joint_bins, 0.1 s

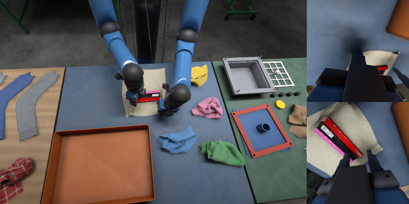R joints -25 10 99 0 -108 -44, 452 -41 58, 0 0 -100, 93 -36 0, 55. L joints -10 13 87 13 -96 16, 511 89 20, 1 -23 -97, 7 -97 23, 2. Torso joints 706. Base. Camera 738 10 704, -39 5 -92, 0 100 6

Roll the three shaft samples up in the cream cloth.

131 129 126 128 129 139 139 128 128 128 128 128 128 0 128 128 128 128
